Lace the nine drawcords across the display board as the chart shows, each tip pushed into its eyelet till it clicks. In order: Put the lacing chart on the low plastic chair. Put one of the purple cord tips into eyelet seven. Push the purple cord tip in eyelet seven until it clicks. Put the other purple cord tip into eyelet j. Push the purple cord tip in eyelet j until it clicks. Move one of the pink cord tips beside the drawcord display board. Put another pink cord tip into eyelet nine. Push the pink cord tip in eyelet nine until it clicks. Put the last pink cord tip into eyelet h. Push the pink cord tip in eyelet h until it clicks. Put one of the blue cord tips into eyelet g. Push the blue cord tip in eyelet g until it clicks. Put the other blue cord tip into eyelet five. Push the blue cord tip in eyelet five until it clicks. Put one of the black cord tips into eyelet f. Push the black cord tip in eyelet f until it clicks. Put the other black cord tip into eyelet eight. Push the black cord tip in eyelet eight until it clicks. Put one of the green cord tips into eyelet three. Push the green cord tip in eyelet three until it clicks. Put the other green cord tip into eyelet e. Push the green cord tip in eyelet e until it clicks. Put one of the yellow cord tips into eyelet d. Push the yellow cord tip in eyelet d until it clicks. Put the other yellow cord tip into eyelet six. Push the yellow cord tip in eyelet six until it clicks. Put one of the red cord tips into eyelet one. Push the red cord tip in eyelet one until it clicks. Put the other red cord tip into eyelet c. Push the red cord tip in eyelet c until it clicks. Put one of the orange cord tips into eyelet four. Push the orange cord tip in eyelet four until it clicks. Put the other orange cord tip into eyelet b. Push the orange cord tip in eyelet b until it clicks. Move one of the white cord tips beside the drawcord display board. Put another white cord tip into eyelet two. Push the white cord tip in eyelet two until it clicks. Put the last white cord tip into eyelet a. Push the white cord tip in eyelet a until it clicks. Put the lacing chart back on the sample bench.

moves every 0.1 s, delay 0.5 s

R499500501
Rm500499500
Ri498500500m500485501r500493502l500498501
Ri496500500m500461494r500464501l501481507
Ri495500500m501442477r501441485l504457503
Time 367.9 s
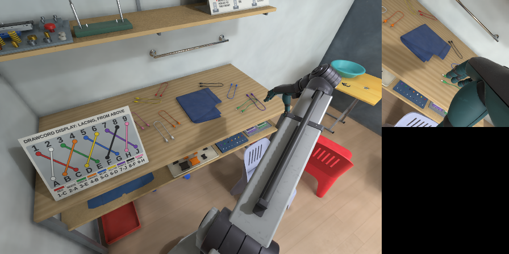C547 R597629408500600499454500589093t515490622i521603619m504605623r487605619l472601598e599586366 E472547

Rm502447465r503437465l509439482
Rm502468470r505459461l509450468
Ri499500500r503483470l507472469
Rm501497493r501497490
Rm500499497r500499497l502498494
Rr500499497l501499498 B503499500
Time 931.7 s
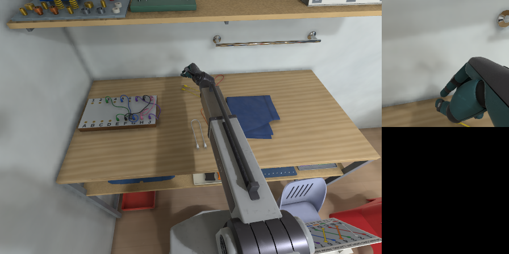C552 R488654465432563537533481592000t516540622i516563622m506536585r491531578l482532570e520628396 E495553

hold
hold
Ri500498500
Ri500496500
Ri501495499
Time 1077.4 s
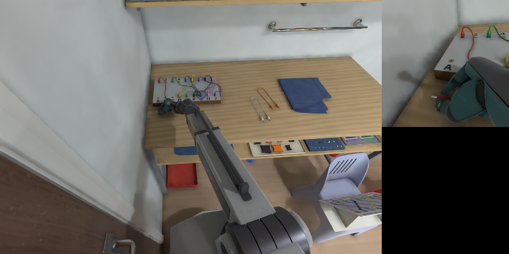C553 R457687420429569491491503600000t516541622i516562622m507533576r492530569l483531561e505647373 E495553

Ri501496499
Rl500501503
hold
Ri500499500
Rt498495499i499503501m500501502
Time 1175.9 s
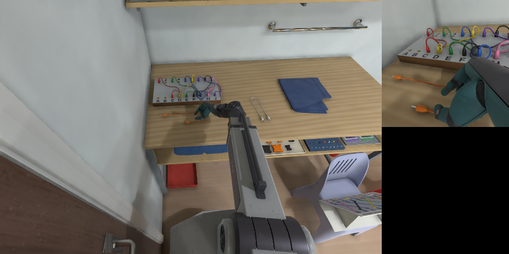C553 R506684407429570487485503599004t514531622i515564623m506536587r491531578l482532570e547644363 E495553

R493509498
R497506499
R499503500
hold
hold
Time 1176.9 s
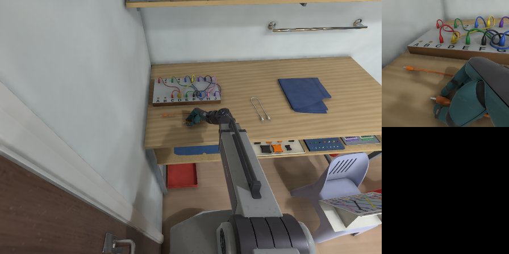C553 R496691403430570486484503599004t515531622i515564623m506536587r491531578l482532570e539649360 E495553

R500502501
Rt500503500i501497499
R500501500t499504500i501495499
Ri500498500
R500501501t499505500i499503501
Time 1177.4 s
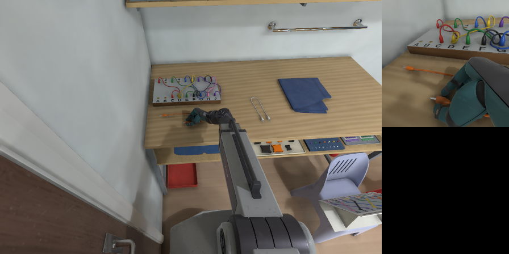C553 R496691403430570486484503599004t515531622i515564623m506536587r491531578l482532570e539649360 E495553

Ri499503501
Rt498504500i500499500
Rt498505500i500496499
Rt498505500
Rt498503500i500499500
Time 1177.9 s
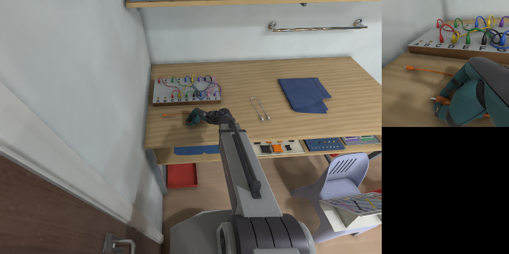C553 R496691403430570486484503599000t517534622i516562622m506536587r491531578l482532570e539650360 E495553

Rt498505498i500497500m500500499r500500499l501500500
Rt499508496i501493499m500498496r500499496l501499496
hold
Rt499508497i501492498m500498496r500499496l501499496
Rm501498496r500499496l501499496
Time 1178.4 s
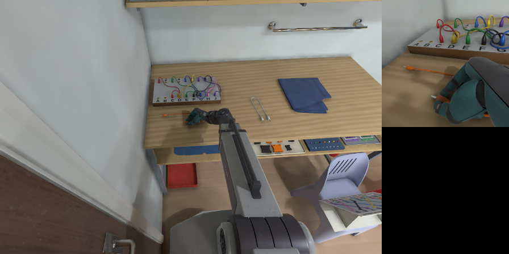C553 R495689402430570487485503599000t517537623i516561622m506536587r491531578l482532570e537648358 E495553

Rm501498496r500499496l501500496
Rm501499496r500499496l501500496
Rm500499496r500499496l501500497
Rm500499496r500499496l501500497
Rm500499496r500499496
hold
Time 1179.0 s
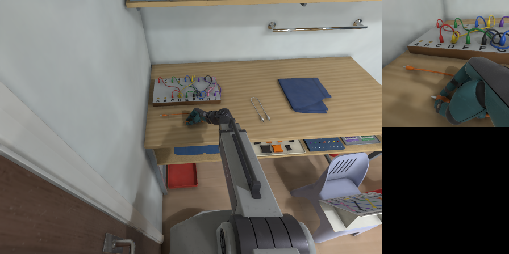C553 R496691403430570486484503599000t517538622i516560622m507533579r492530571l483531562e539650360 E495553

Rm500500497r500500497
R501499501
hold
R500498501t500506498i501495499r500501498l500500501
R500497501t500505498i501496499m500500502r500501500l500500503
R500494500m500501503r500501501l500500504
R501489500
R500483501i500495499m500501502r500500501
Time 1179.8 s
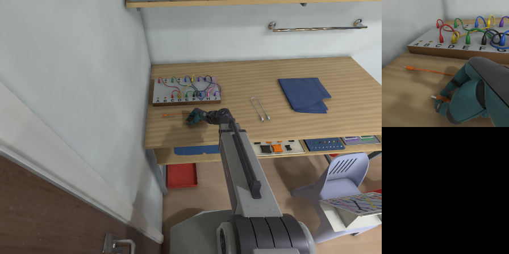C553 R496691403430570486484503599000t516538622i516560622m507533574r492529567l483531559e539649360 E495553

R498476503500501501500
R494468504501502501500
R491460506502504500500
R487457509502506501500
R483458512502507501500t502504499m500500501l500500502
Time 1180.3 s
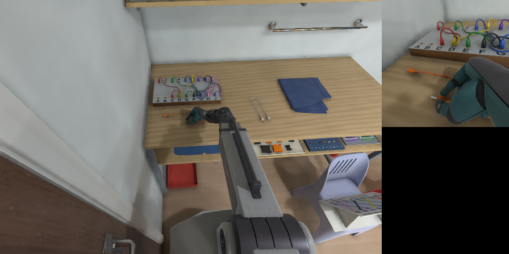C553 R496687403430570486484503599000t516539622i516561622m507533576r492530569l483531561e539645359 E495553

R477462515503509501500t502505499i501494499
R470469518505511501500t502506498i501493498r499500498l501500501
R466479521505514501500t501507497i501493498m500500499l501500499
R463489524506516500500t500508497i501492498m500499497r500500496l501500498
R460498525506516500500m500499496
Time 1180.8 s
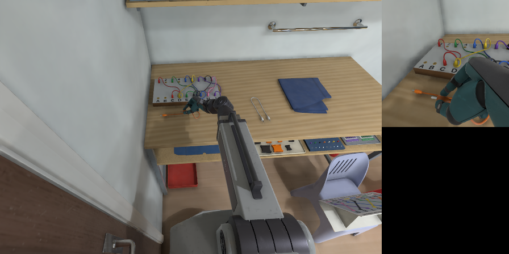C553 R491667407429570493491501600000t516539622i516561622m507534577r492530570l483531562e532629358 E495553

R459506524506516500500r500500496l501500498
R462516523506516499500m500500498
R466526520506514499500
R472533517505511499500
R479538513503508499500
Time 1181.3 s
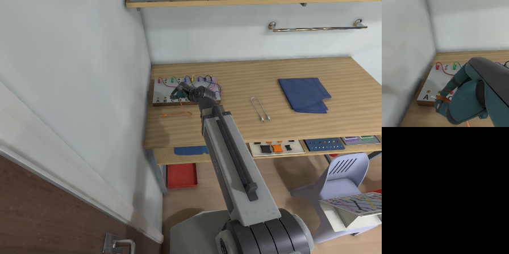C553 R473654419430570516515492599000t517539622i516561622m507533576r492530568l483530561e510623359 E495553

R486537509502506499500
R493531505501504500500
R497524502t501507498i501494499
R500516501t501505499i501496499m500500501r499500500l501501502
R501509501m500500503r499500501l501501503
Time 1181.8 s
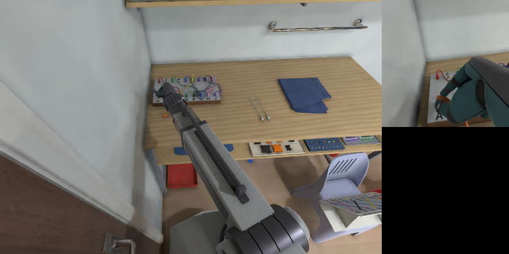C553 R455666430439568539538482591000t517539622i516560622m507533573r492529566l483530559e487637363 E495553

Rr500500502
Rm500501503r500500502l501500503
hold
hold
hold
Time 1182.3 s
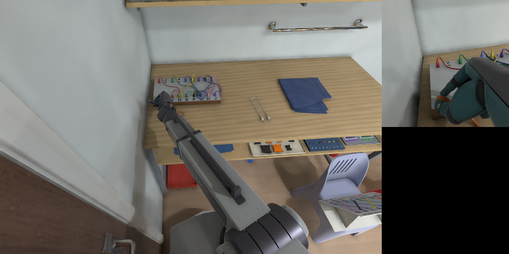C553 R451680432441568543542481589000t517538622i516561622m507533574r492530567l483531560e484647364 E495553

hold
hold
hold
hold
hold
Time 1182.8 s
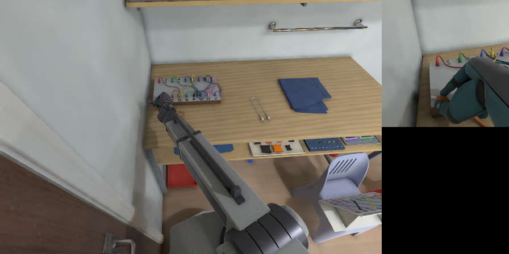C553 R451680432441568543542481589000t517538623i516561622m507534577r492530570l483531562e484647364 E495553

R503505503500501500500
R504509504
R503509503499501500500
R502507502
R501506502
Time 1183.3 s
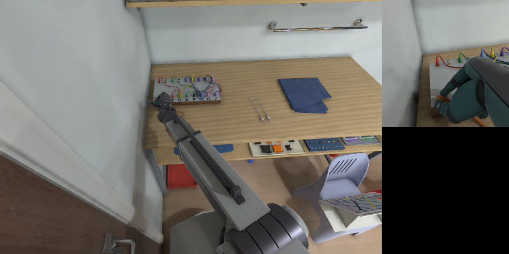C553 R451680432441568543542481589000t517538623i516561622m507534577r492530570l483531562e484647364 E495553

R502506502
Ri500496499m500500501l501501502
Rm500500502r499500500
Rt499505498
R500503501
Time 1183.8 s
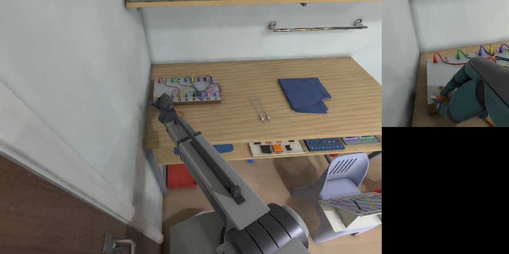C553 R452684433441568544543481588000t518538623i517561622m507534577r492530570l483531562e484651365 E495553

hold
hold
hold
hold
hold
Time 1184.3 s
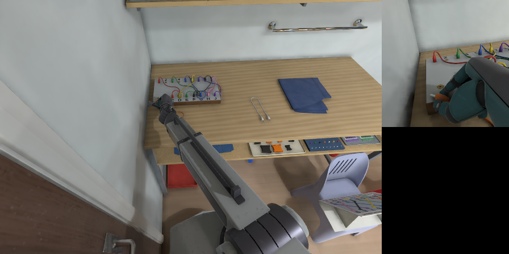C553 R452683433442568544545481588000t518538623i516561622m507534579r492530571l483531563e483650364 E495553

hold
hold
R500502501t499509496i501492498l501500501
R500501501t499513495i501488497m500499497r500500497l501500499
R501499501i501487497m500499496r500499496l501500497
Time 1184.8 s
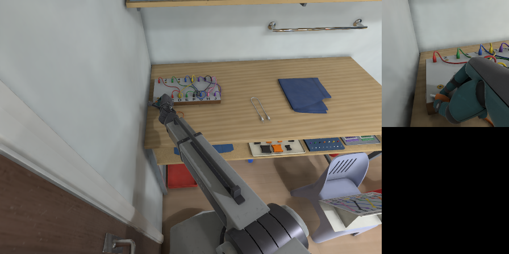C553 R452683432442568544545481587000t518538623i516561622m507534579r491530571l483531563e483650364 E495553

R501496501m500499496l501500496
R501491501500500500500t500511496i501490498m500499496r500499496l501500496
R501485501t500508497i501494499m500499496r500500496
R502479503499498498500t500507498i501496499m500500499r500501498l501500501
R504475506497495497500m500501501r500501500
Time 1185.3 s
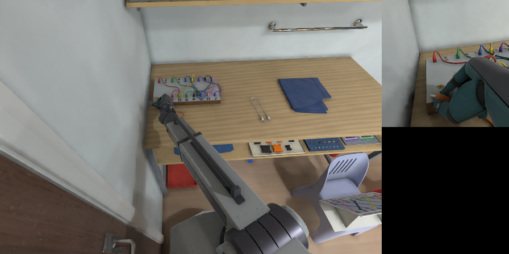C553 R452683432442568544545481588000t517539622i516561622m507533578r492530570l482531563e483649364 E495553

R506477511496492495500m500501503l501500503
R507482514495490493500t500509497i500494499
R507487515495488492500t500507497i500495499m500500501
R507490514496487491500l501500502
R507492514496487491500t501508497i501494499r499500500
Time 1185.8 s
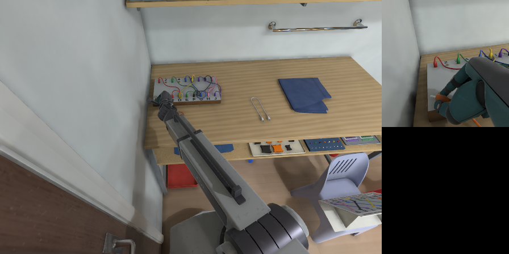C553 R453677434442570541541481589000t517537623i516560622m507532573r492529566l483531558e485642367 E495553

R507495515496488490500t501507498i501495499m500500501
R507495515497487490500
R508496514497487490500
R508496514497487490500
R507497514498487490500
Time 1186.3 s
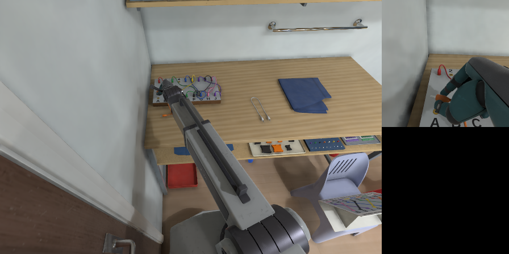C553 R456669440446581523520485597000t517538622i516561622m507533575r492530568l483531560e491631380 E495553

R507497514499487490500
R507497514499487489500
R507498514500487489500
R507498514500487490500
R507498514501486489500
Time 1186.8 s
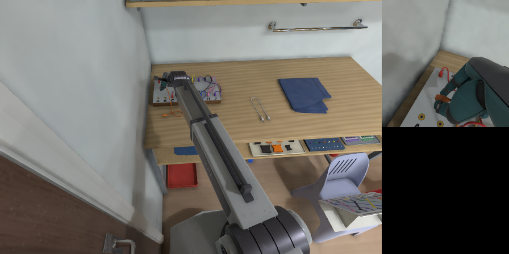C553 R460668447460591506493490599000t517537623i516561622m507533576r492530569l483531561e495624395 E495553

R507498513502486489500
R507498513502486490500t501508497r500500499
R507499513502486490500
R507499513503486489500
R508498512504486489500t501509497i501494499
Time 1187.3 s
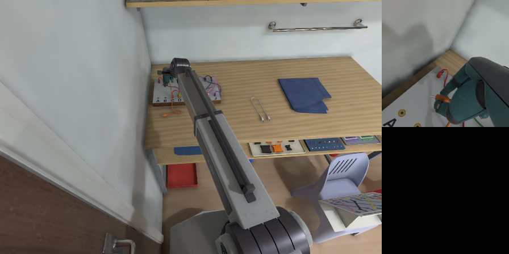C553 R464667455478598497467495594000t517537623i516561622m507533576r492530569l483531561e495619408 E495553

R508498512505486490500t501510496i501492498m500500499r500500497l501500500
R507499512505486491500t501511496i501491498m500500497r500500496l501500499
R507499512506486491500t501512495i501490497m500499496l501500498
R507498512506486491500t501513495i502488497m500499496r500500496l501500498
R507498511506486492500i502487497m500500497r500500496
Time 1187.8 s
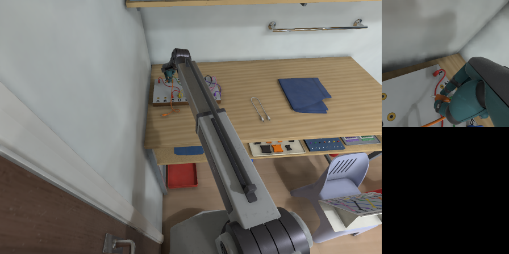C553 R468666461500600499442501581000t517538622i516561622m507533576r492530569l483530561e495615418 E495553

R507499511507485492500l500501499
R508499511508485492500m500500498
R508499510508486493500
R508499510508486493500t499514495l501500500
R509499510508485493500
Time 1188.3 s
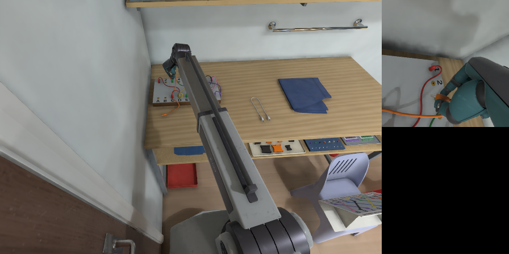C553 R473665468516598512422505563000t517539622i516561622m507532572r492529566l483530558e496614424 E495553

R509499511508485494500
R509501510509486495500
R508508509509486496500
R507516508508487496500
R506523507505491497500
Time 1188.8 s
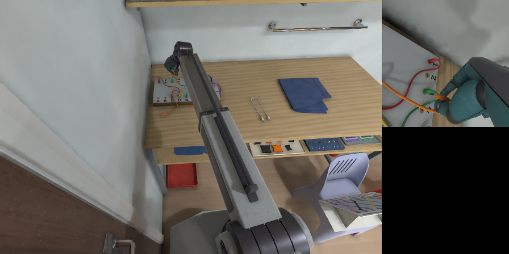C553 R477665475524592532409510539000t517538622i516560622m507532570r492529564l483531557e498614427 E495553

R504525504502496499500t501513495i502489497
R502520501501499500500t500509497i501493499m500500501l501500501
R501513500t500508497i501494499m500500503r499500501l501500503
R501506500m500501504r499500502l501500504
Rm500501505r499500503l501500504
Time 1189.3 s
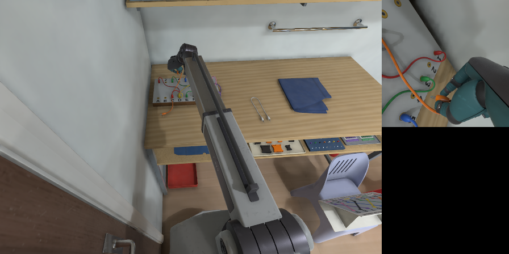C553 R480669480521583551402514516000t516538623i516560622m507532570r492529564l483531556e503622429 E495553

Rl501500504
hold
hold
hold
hold
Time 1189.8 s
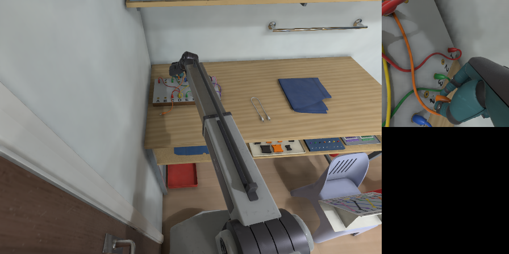C553 R481677481520582553402515514000t515537623i516560622m507533573r492529566l483531559e504628429 E495553

hold
hold
hold
hold
hold
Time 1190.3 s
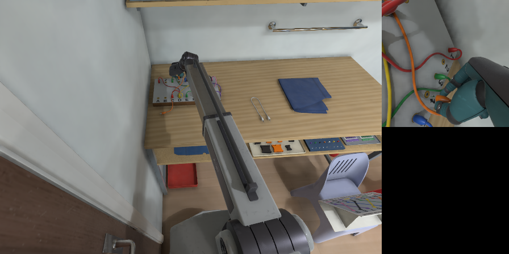C553 R481677481520582553402515514000t515537623i516560622m507533576r492529568l483530561e504628429 E495553

hold
hold
hold
hold
hold
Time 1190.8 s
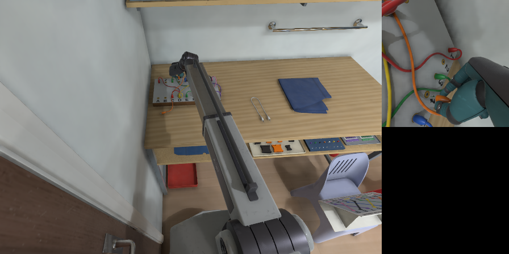C553 R481677481520582553402515514000t515537623i516560622m507533576r492529568l483530561e504628429 E495553

hold
hold
hold
hold
hold
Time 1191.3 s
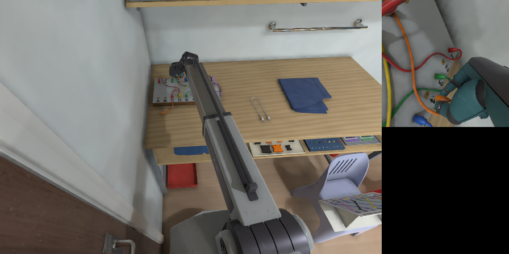C553 R481677481520582553402515514000t515537623i516560622m507533576r492529568l483530561e504628429 E495553

hold
hold
hold
hold
hold
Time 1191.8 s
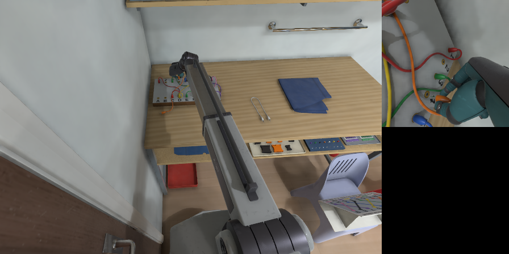C553 R481677481520582553402515514000t515537623i516560622m507533576r492529568l483530561e504628429 E495553

hold
R501500498501500504500
R501502497502500507500
R501505498
R500506500500499502500
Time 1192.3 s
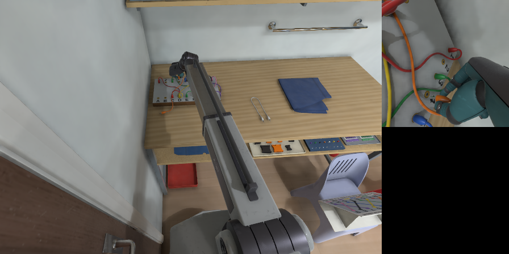C553 R481677481520582553402515514000t515537623i516560622m507533576r492529568l483530561e504628429 E495553

R500505500
R501503500
R501502500
R501503500
Rt501509497m500500501r500500499
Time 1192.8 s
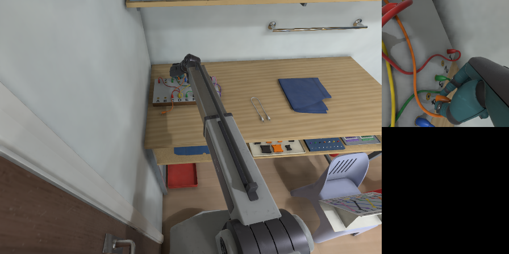C553 R481679480515583554401508514000t515537623i516560622m507533576r492529568l483530561e506631428 E495553

Rt502510496i501492498m500499500
Rt503512496i501491498m500500498r500500497l501500499
Ri501489497m500499496r500500496l501500498
Rt503514495i502487496
R500500501m500500497r500500496l501501498
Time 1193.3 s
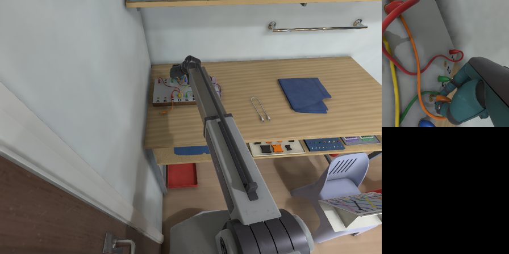C553 R481680480514583554401508514000t514537623i516560622m507533576r492529568l483530561e507632428 E495553

R500498501m500500498
R501495500m500500498
R501493500t502511496i501491498
Rt502508498i501494499m500500501l501500501
Rt502507498m500500503r499500501l501500503
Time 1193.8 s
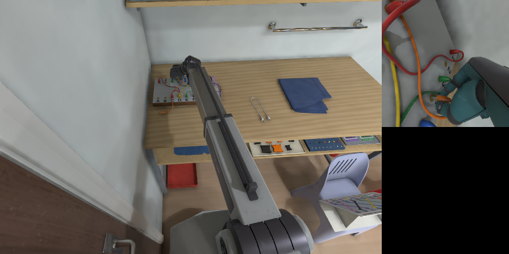C553 R481680480514583554401508514000t514538622i516560622m507532572r492529566l483530559e507632428 E495553

Rm500500504r499500502l501500504
Rm500500504r499500502
R501500500501500500500
R502501500504500501500
R502502500506500502500
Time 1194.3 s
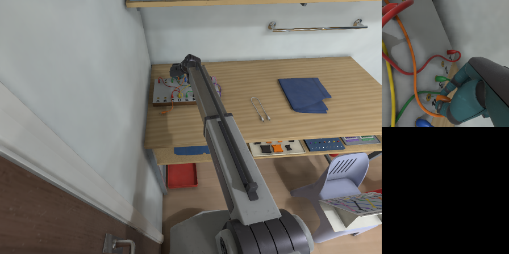C553 R481678480514583554401508514000t515538623i516560622m507533571r492529564l483531557e507630428 E495553

R502502500
R501503500502500501500t501508497m500501501r500500501l501500502
R501504500
R501503500
R501503500
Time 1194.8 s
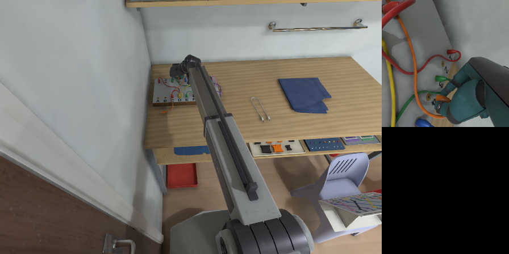C553 R481679480513581557401506514000t515537623i516560622m507533575r492529568l483531560e507632426 E495553

R501503500
hold
hold
R501501500t501510497i501492498r500500498
R501502500t502513495i502489497m500499498r500500496l501500499
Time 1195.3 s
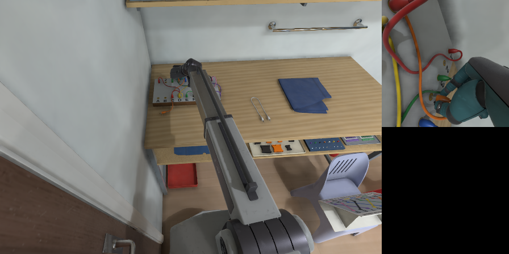C553 R481680480512579560401504514000t515537623i516560622m507533576r492530569l483531561e508634425 E495553

R501502500t502515494i502486496m500499497l501500498
R501503500t503516493i503483495m500499496r500499496l501500497
Rt503518493i503481494m500500496r500500496
R502503501t504519492i504479493m500500497
R502503501t505521491i504477492m500500498l500501499
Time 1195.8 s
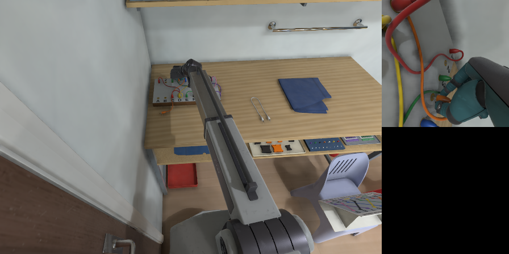C553 R481681480512579560401504514000t515538623i516561622m507533576r492530569l483531561e508635425 E495553

R502503501r499500498
Rt503522490
Rm500500499l501500500
hold
hold
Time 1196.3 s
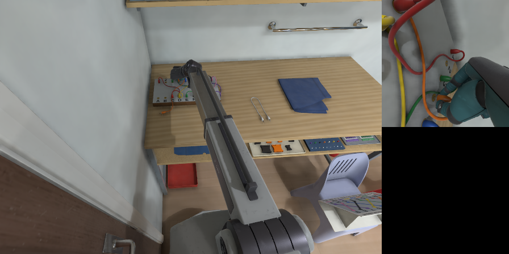C553 R481682480512579560401504514000t515540622i518561622m507533571r492529565l483530558e508635425 E495553

R501500501t505526487i505473490
R501499501l500500501
Rt503519491i503480493m500500503r500500502l501500503
Rt501504497i501494499m499501510r500501507l501499507
Rt501493499i500503500m499502511r499502512l500501509
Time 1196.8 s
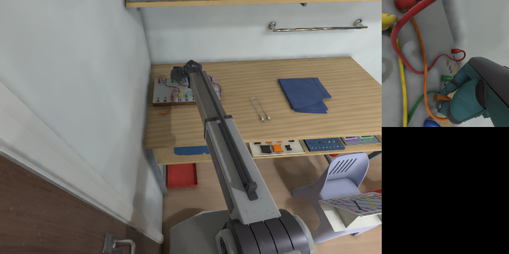C553 R481682480512579560401504514000t514539622i516561622m507533570r492529564l483531557e508636425 E495553

Rt501492500i500504501l500501507
Rt500492500m500503508r499501507l500501504
Rt500496500m500502507l500501506
Rt500499500l500501505
R501499500
R501497499503500501500
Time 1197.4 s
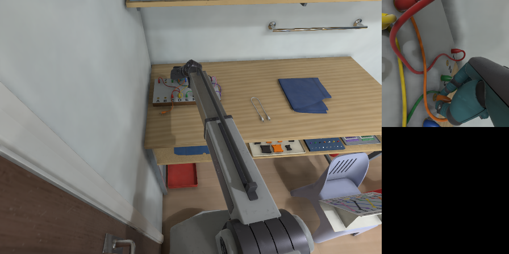C553 R481682480512579560401504514000t515536622i516561622m506534579r492530573l482531564e508635425 E495553

R501494499507500501500
R501493499508500502500
R501494499508500502500
hold
hold
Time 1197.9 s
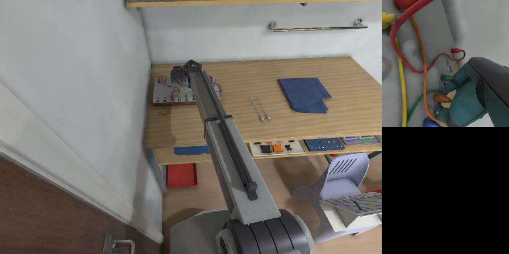C553 R481682480512579560401504514005t515531622i516564623m506536587r491531578l482532570e508635424 E495553

hold
Rt500503500i500497499
Rt500505500i500495499
Ri500497499
Rt500504500i500502500
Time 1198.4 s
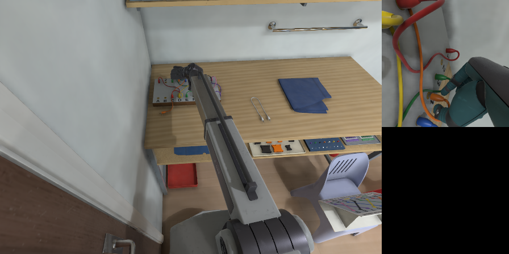C553 R481679480510572569401500514004t515531622i516564623m506536587r491531578l482532570e509637420 E495553

Rt500504500
Ri499504501
Rt499504500i499503501
Rt500504500
Rt500504500i501498500
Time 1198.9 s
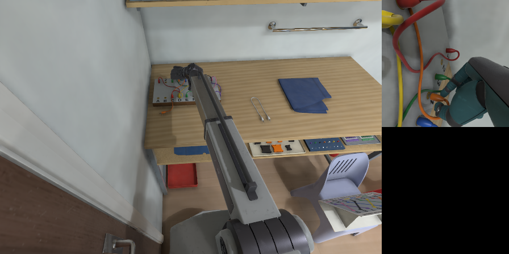C553 R481679480510572569401500514000t515535622i516561622m506536587r491531578l482532570e509637420 E495553

Rt500504500i501496499
Rt500505499i501495499m500500499
Ri500498500
Rt500501499i499506501
Rt501509496i500498499m500498498r500500498l501500500
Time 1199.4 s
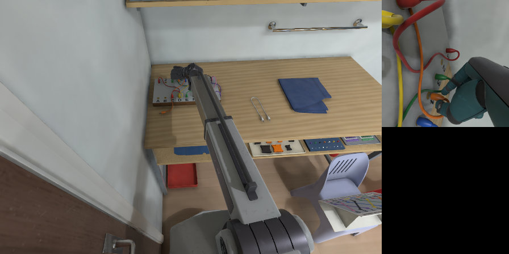C553 R481679480510572569401500514000t515539622i515565623m506537588r491531578l482532570e509637420 E495553

Rt501513494i501492498m500498496r501499496l501499496
Rt502517493i502486497m500498496l502499496
Rt501516493i502488497m500498496r500499496l502499496
Rt501516493i502488497m500498496r500499496l502500496
R501500500t501516493i502487497r500499496l501499496
